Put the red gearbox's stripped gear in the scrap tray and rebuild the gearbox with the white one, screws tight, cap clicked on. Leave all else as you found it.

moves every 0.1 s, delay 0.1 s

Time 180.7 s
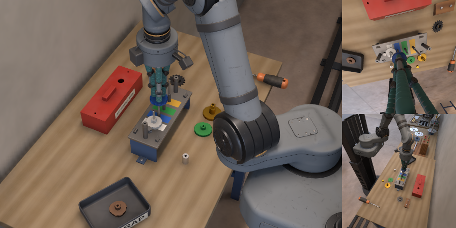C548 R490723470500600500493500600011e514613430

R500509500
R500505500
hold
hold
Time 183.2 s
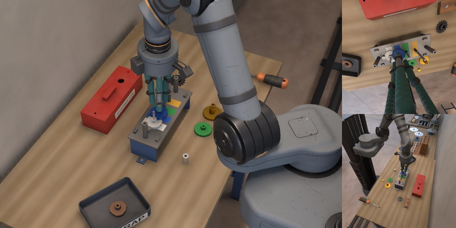C548 R491727470500600501493499600024e512615432

R514492480e511493480
R520506470
R525517463
R527525462
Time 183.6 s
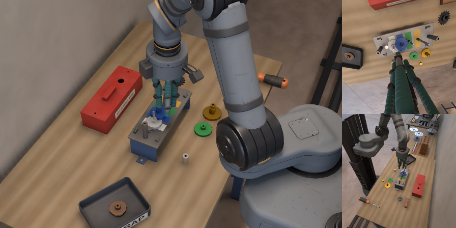C548 R497726460499600501493499600027e518611424

R525529465
R520530471499500499500
R515529478
R508525488
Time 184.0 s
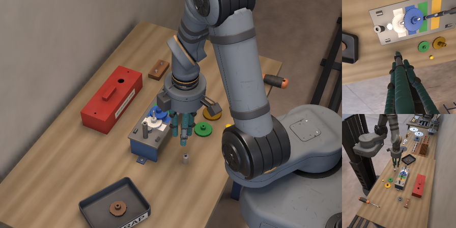C548 R508740444500600500493500600027e520613422

R503519496
R501510500
R500503500
hold
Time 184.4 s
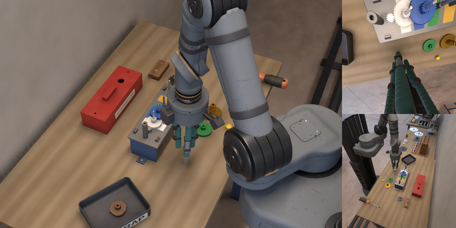C548 R508745443500600500493500600027e518616425

hold
hold
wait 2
R500506500
R501512500
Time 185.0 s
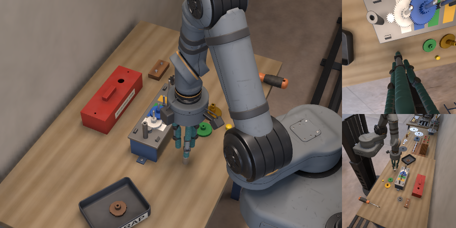C548 R508745443500600500493500600027e518616425

R501519501
R500523501e495519512
R500520500e497517507
R500512500501500500483e499511504
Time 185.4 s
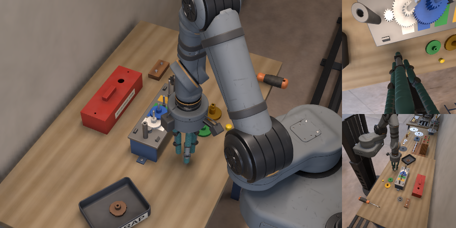C548 R509753443500600499493501600027e516622430

R500506500e499505501
hold
hold
R500500500
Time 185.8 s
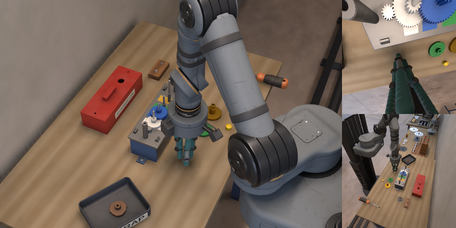C548 R509757443500600500493500600017e515625431

hold
R500500500500500500493
R500499500
R500493500
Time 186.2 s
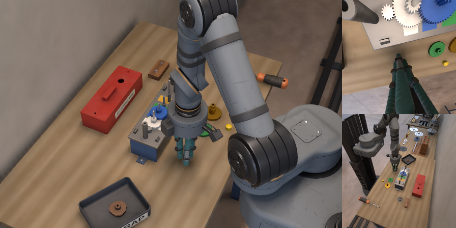C548 R509757443500600500493500600016e515625431

R499484501
R493473506
R487465511
R482460516
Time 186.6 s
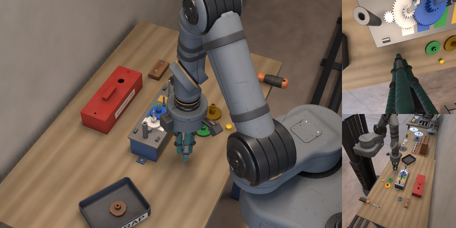C548 R507750445500600501493499600016e516620427

R479458519
R478458519
R477459520
R474466522
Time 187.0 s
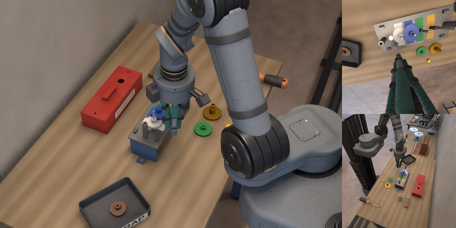C548 R499731452500600501493499600016e518611420

R473475523
R478488520
R485498514
R493507506500500501500
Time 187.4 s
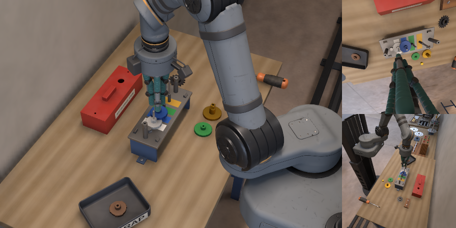C548 R489720461501600500493500600016e515611422

R498513501
R500513500
R500510500
R500505500
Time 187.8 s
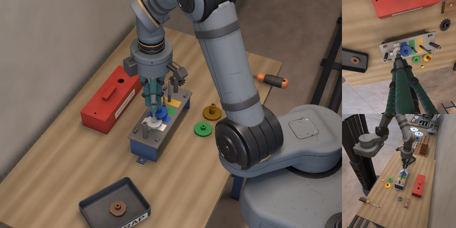C548 R487725463500600500493500600016e513613426

hold
R500500500
hold
R500501500
R500506500
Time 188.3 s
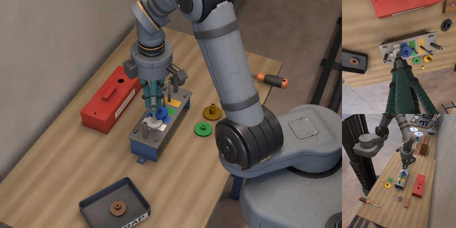C548 R487726463500600500493500600016e512613426

R500511500
R500513500
R500513500
R500510500
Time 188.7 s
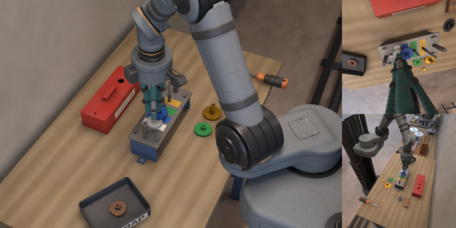C548 R487731463500600500493500600016e511615428

R500506500
hold
hold
R500502500
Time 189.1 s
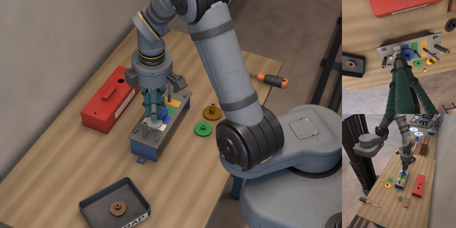C548 R487733463500600500493500600016e510616429

hold
R500501500500500500510
R500501500500500500507
R500500500500500500510
hold
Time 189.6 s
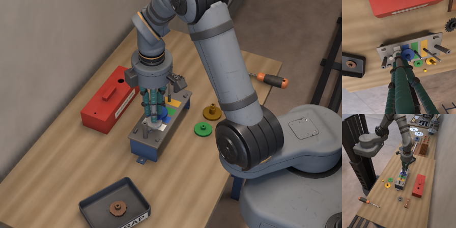C548 R487733463500600500493500600023e510617429

R500498500
R500492500
R500484500
R503477501
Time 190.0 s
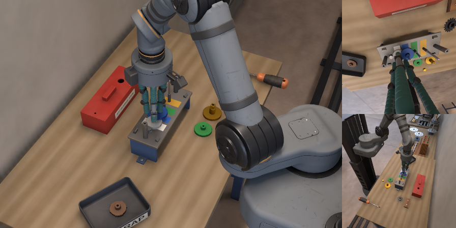C548 R487729463500600500493500600027e511615428

R509476502
R521487506500500500497
R533502509
R542513512e516503510
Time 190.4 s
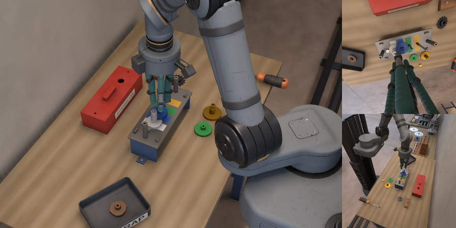C548 R494723465500600501493499600026e515611425

R546520513
R546526512
R543529512500500499500
R535529510
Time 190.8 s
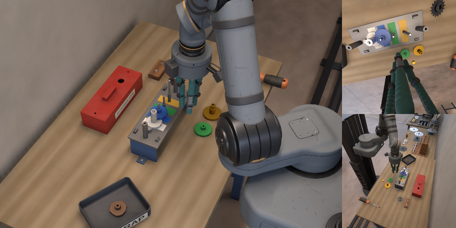C548 R513733470499600500493500600024e523613432

R526528507
R514524503
R504519501
R499511500
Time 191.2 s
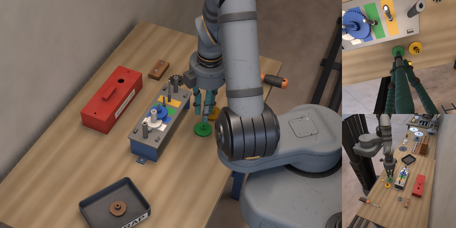C548 R523744472499600500493500600024e527619443

hold
hold
hold
hold
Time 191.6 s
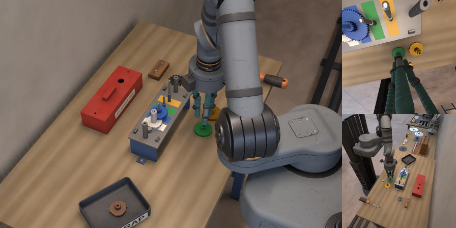C548 R522746472500600500493500600024e527620444

R500500500
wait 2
R501505500
R501512500
R500520501
R500524501
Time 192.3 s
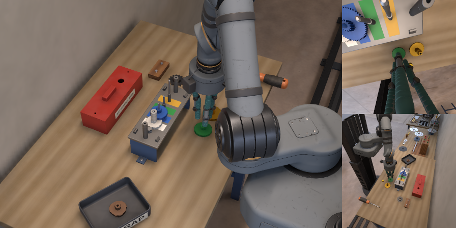C548 R523749472500600500493500600024e527622446

R500519500
R500512500500500500483
R500506500
hold
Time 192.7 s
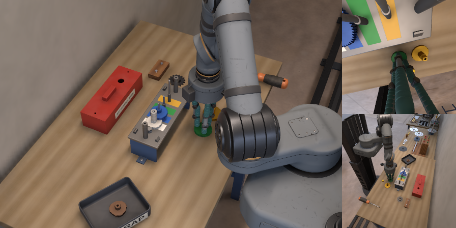C548 R523757472500600499493501600019e526629451

hold
R500500500
hold
hold
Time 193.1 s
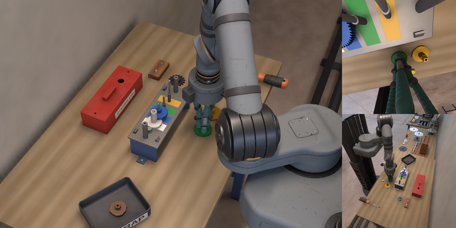C548 R523758472500600500493500600012e526629451

R500493500
R499483500
R492471501
R485461502
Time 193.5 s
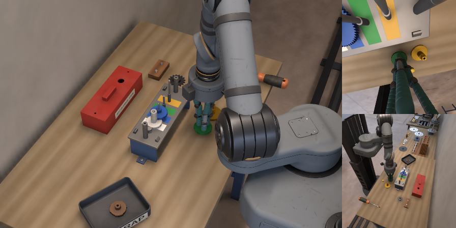C548 R522754472500600500493500600011e526626449

R480455503
R477453504
R475453504
R474454504
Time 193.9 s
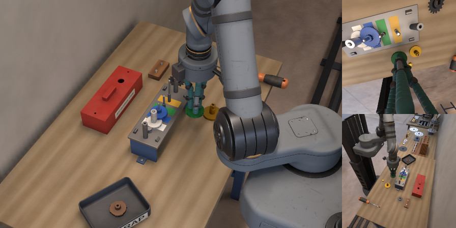C548 R514735474500600500493500600011e523615438

R471458505
R468463506
R468476505
R472492504
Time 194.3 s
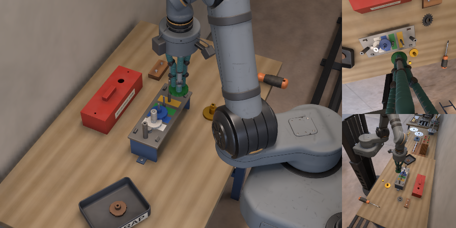C548 R502717476501600500493500600011e520609431

R482511503
R492524502
R498526501
R500521500
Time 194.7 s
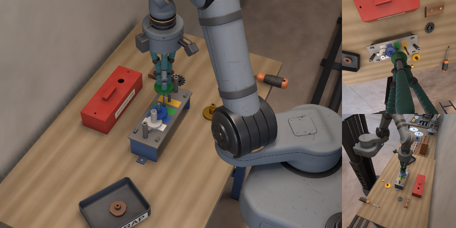C548 R494719477501600499493501600011e516612434

R500514500e498508501
R500509500
R500505499
R500502500
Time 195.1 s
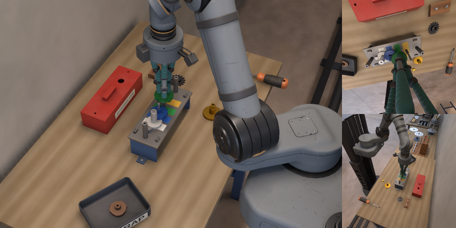C548 R494726477500600500493500600011e514616436

hold
hold
R500506500
R500512500
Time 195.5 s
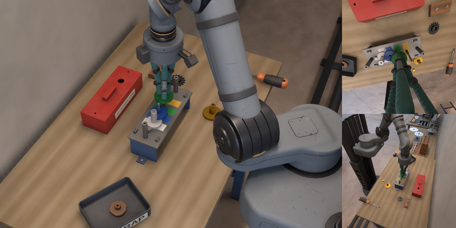C548 R494727477500600500493500600011e514616436

R500514500
R500513500
R500510500
R500506500
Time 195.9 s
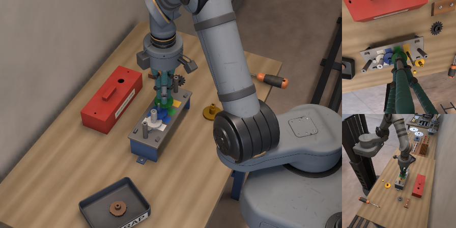C548 R494733477500600500493500600011e513619439

R500503500
hold
R500502500
hold
R500502500500500500510
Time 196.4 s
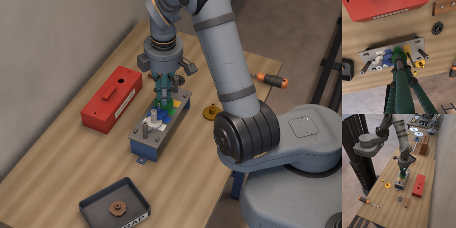C548 R494734478500600500493500600011e513619439

R500501500500500500509
R500500500500500500511
hold
hold
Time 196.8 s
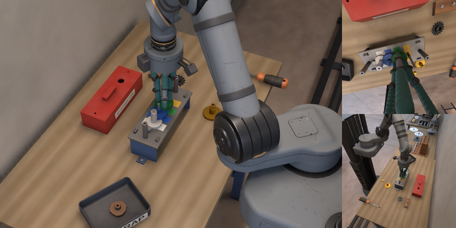C548 R494734478500600500493500600021e513619439

hold
R500498500
R500491500
R500483500
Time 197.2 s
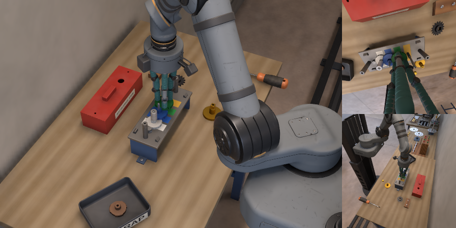C548 R494734477500600500493500600024e513619439

R500470500
R502462501500500500505
R508466502
R517478505
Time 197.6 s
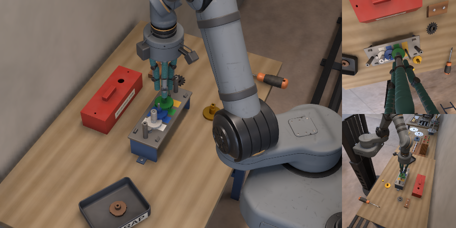C548 R494722478500600500493500600025e516613434

R530495510
R539510513
R542523513
R541530513
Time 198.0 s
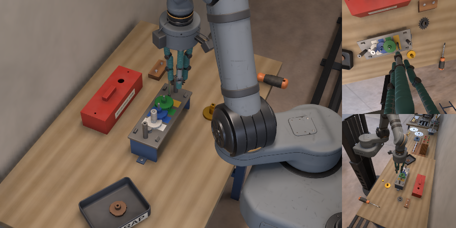C548 R506718481500600500493500600030e522611435

R540534512
R538535512
R532534510
R524532508
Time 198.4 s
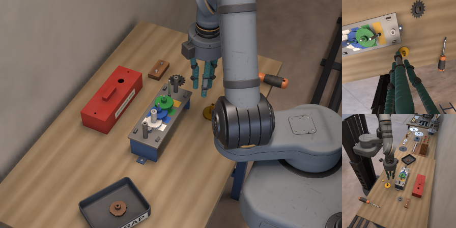C548 R524733486499600499493501600030e528616447

R513526504
R504519501
R500510499
R499503499
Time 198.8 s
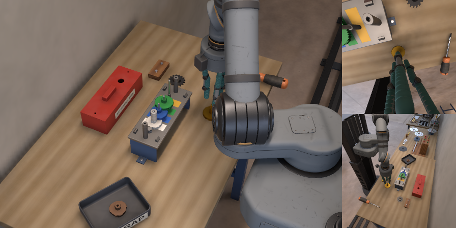C548 R531745488499600499493500600029e532622455

hold
hold
hold
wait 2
R501505501
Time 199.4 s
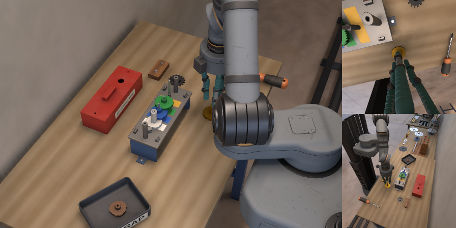C548 R530745488500600500493500600030e531623455

R501512501
R500520501
R500524500
R500519500
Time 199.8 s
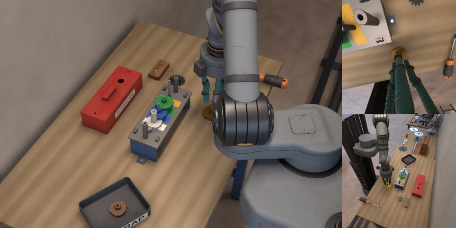C548 R530750489500600500493500600030e531626459

R500512500501500500479
R500506500
R500502500
R500501500
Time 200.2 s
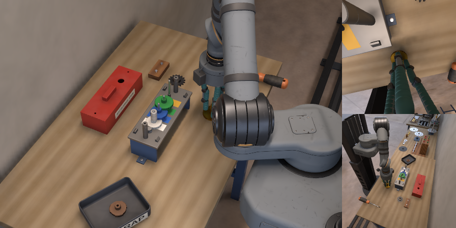C548 R530757489500600500493500600025e531630462

hold
hold
hold
hold
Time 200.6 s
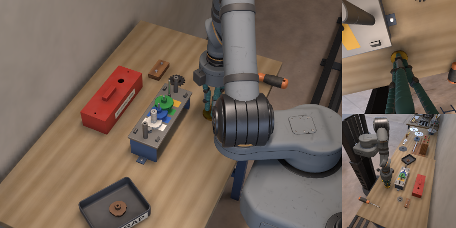C548 R530757489500600500493500600017e531630462

R500493500
R499485500e500491489
R493473499e496484482
R485463498e491478477
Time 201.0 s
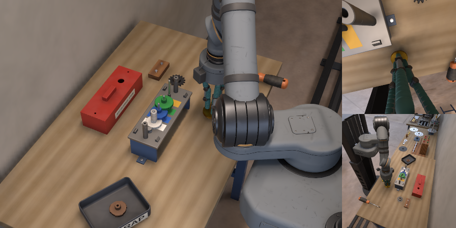C548 R530754489500600500493500600017e531628459

R479457498
R476457498
R475457497
R475457497
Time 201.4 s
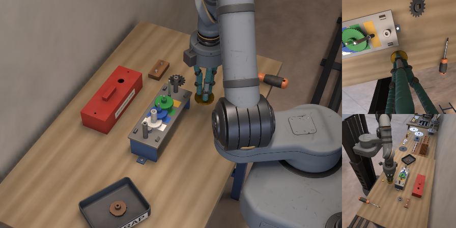C548 R522736488500600501493499600017e527618448

R473457497
R471460497
R468470497
R466481497
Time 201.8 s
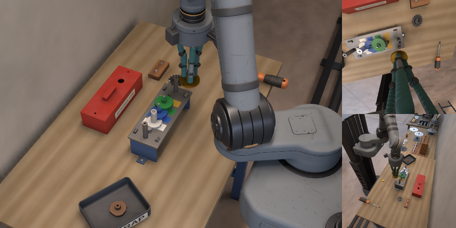C548 R510718486500600501493499600017e523611439

R472493497
R481502498
R491509499
R498513500
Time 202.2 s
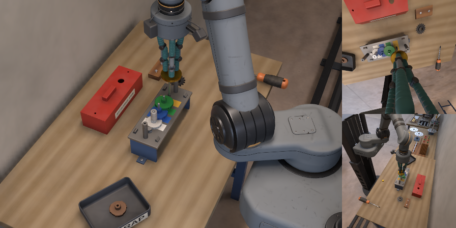C548 R498713485501600500493500600017e518611437

R501512500
R501509500
R500504500
hold
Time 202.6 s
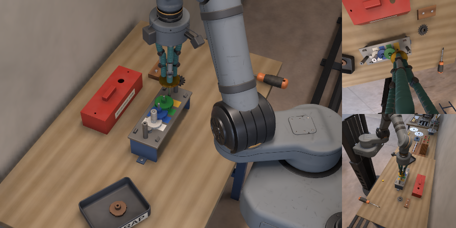C548 R498719485500600500493500600017e517613439

hold
R500504500
R500510500
R500518500
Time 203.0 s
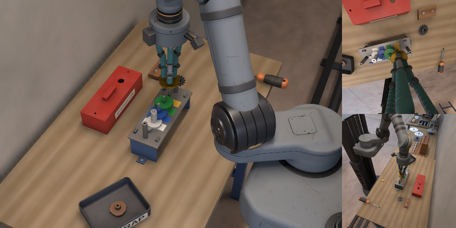C548 R498720485500600501493499600017e517614439

R500522500
R500519500
R500513500
R500508500
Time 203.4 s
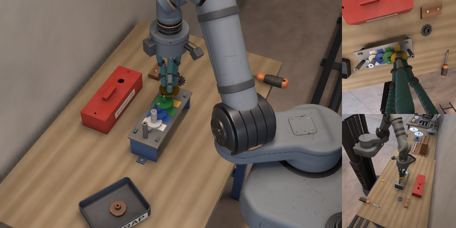C548 R498728485500600500493500600017e515617443

R500505500
R500503500
hold
hold
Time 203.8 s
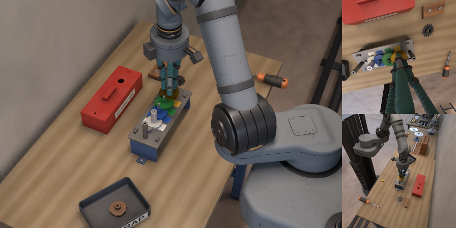C548 R498731485500600501493499600017e515618444

R500501500499500500510
R500501500499500500512
hold
hold
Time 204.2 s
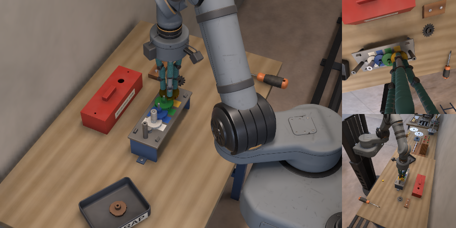C548 R498731485500600500493500600029e515618445

hold
R500498500
R500491500
R500483500
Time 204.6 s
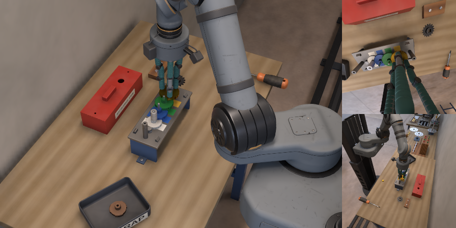C548 R498730485500600500493500600029e515618444

R500472500
R498465500500500500512
R490473502
R480487504e492504499
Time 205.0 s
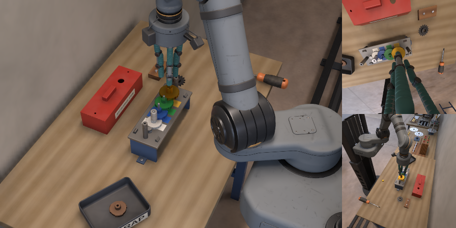C548 R496717486500600500493500600035e517613439

R467501506
R455510507
R450514509
R449514510
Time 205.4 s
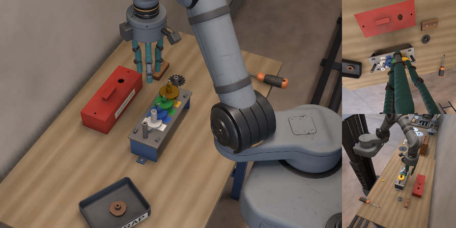C548 R481718488501600500493500600041e510618443

R448514510
R450515510
R461517508
R473519505
